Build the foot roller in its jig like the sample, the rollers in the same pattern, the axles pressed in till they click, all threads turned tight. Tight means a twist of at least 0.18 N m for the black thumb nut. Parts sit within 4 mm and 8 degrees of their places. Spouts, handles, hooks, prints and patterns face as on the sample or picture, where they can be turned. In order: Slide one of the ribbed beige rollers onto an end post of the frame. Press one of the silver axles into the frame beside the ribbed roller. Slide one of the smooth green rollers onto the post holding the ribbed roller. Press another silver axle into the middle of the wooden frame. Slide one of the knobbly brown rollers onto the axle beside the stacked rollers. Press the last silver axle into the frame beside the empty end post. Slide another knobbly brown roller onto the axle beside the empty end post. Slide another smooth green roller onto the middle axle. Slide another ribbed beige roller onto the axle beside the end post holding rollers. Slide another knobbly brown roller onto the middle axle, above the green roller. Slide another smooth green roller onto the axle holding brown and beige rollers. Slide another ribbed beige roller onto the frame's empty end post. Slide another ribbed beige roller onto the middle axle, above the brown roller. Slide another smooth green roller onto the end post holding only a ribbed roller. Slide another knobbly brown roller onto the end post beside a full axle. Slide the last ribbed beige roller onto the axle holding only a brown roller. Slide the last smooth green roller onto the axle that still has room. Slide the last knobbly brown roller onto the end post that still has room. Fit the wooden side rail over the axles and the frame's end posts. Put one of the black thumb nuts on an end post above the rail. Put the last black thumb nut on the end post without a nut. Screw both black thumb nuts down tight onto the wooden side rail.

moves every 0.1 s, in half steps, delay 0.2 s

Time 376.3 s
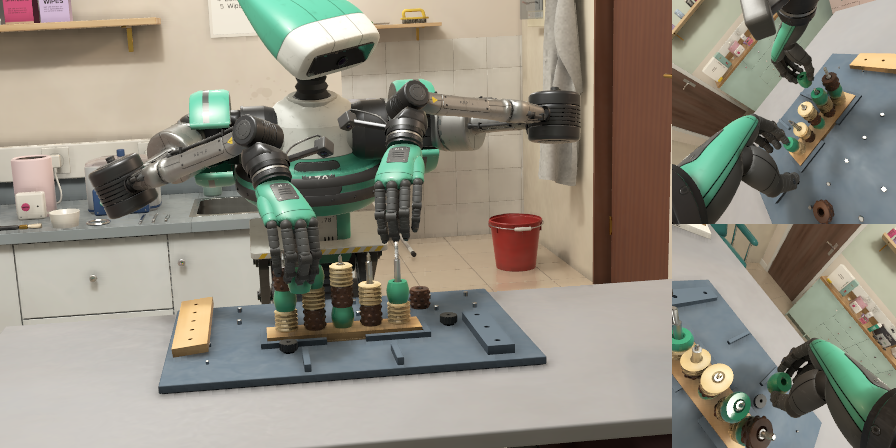C512 R482592594500600501541501409029t515524624i521568626m504569625r488563621l473564609e402568661 L519587627501600500525499597046t515484624i521422626m504423625r487422622l472420609e596550691

R575454551t501508499i500495499m500498500 L532578546e533522554
R568464547t501512498i499493499m500497500 L526568536502500501500e524516544
R558472540i499492498 L519554528
R541484526t501509498i499493498r500499500 L510538519
R524488515t501506499i500494499 L504522509
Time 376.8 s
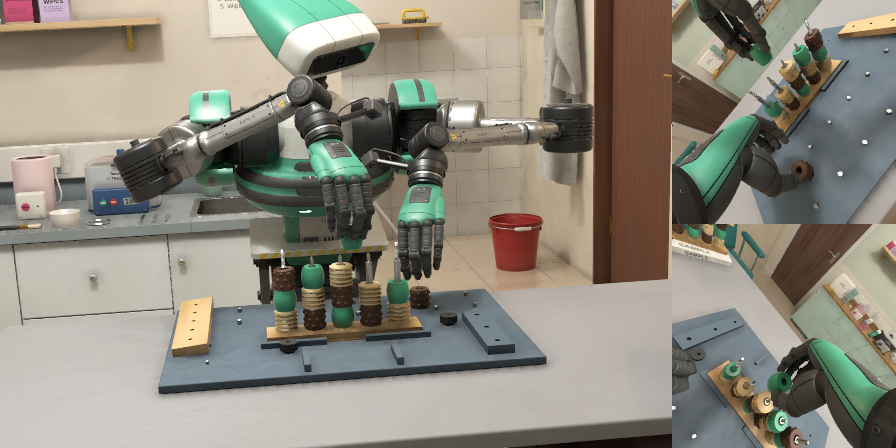C512 R502580607499600501541501409028t515525624i521568626m504569625r488563621l473564609e414561657 L528607640501600501524499597046t515484624i521422626m504423625r487422622l472420609e606557705

R510494507t501504499i500496499m500498499
Rt500503499 L502502501
Ri500497499 L502500501
Rt500503500m500499500
Rt500505500
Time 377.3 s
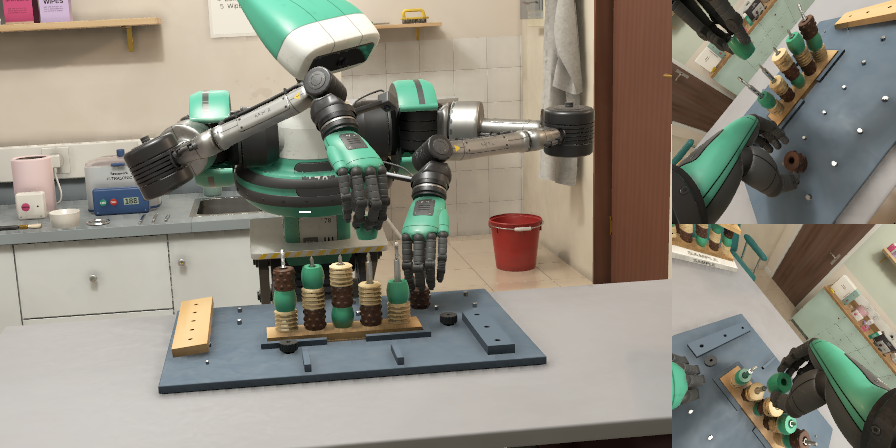C512 R506578610500600501541501409029t515524624i521567625m504568625r488562621l473564609e419559656 L529611642501600502524498597046t515484624i521422626m504423625r487422622l472420609e607559708

Rt500507499i500496499
Rt500505499i500497500
hold
Rt501503500i499497500
R500504500t501502500 L497504501
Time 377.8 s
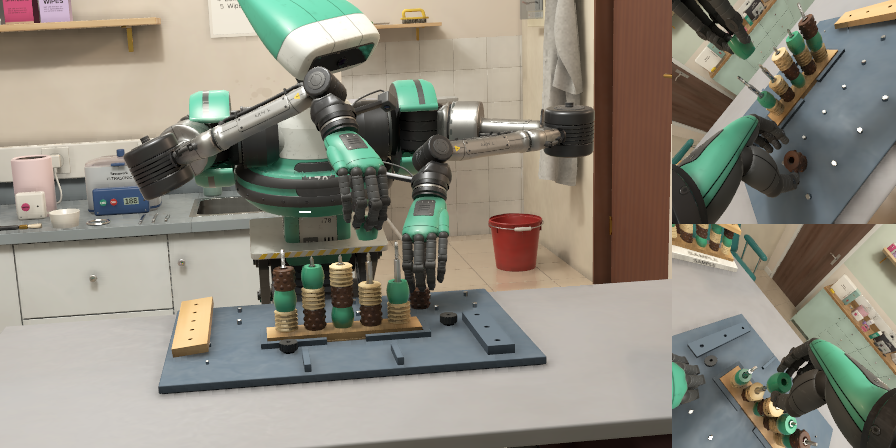C512 R506578610500600501541501409029t515524624i521567626m504568625r488562621l473564609e419559656 L529611642501600502524498597046t515484624i521422626m504423625r487422622l472420609e607559708

R500512500i500498499 L497510501
R500524500t500503499i500498499m500499500 L497516501
R500534500 L500520500
R500540500 L500518500
R500540500t500502500 L500510500
